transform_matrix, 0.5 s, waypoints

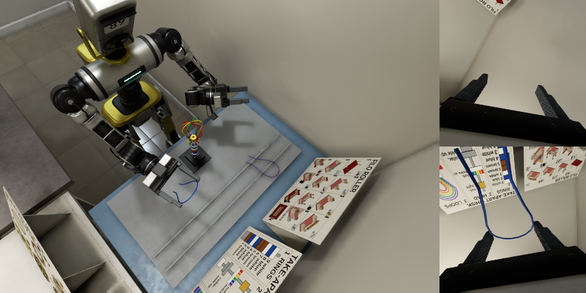R 576 -147 327, 98 21 -5, -21 98 4, 82. L 442 276 297, 70 69 17, -57 69 -44, 97. Base. Camera 734 -232 984, -26 35 -90, 72 69 6
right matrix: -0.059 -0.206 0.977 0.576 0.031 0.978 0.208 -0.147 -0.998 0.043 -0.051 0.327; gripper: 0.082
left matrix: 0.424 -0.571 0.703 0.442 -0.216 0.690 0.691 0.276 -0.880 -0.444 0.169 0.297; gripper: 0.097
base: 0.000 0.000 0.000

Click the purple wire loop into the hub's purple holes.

right matrix: 0.258 -0.500 0.826 0.495 0.195 0.865 0.462 -0.079 -0.946 0.042 0.321 0.422; gripper: 0.072
left matrix: -0.035 -0.724 0.689 0.542 -0.333 0.659 0.675 0.320 -0.942 -0.206 -0.264 0.238
base: -0.001 0.000 0.000
